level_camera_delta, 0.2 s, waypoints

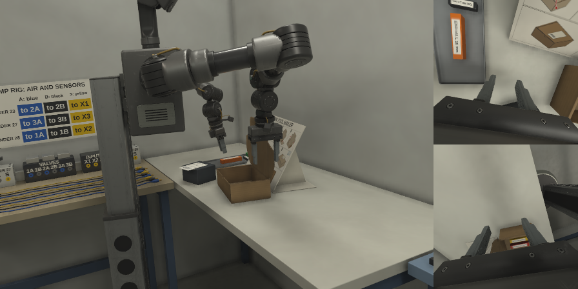R 148 343 1314, -1 100 7, -98 0 -21, 66. L 3 426 1880, 20 98 5, 23 0 -97, 42. Base. Camera 540, -1 21 98, 100 7 0

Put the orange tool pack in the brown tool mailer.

R500500500 L490502562500499500500 B500500500
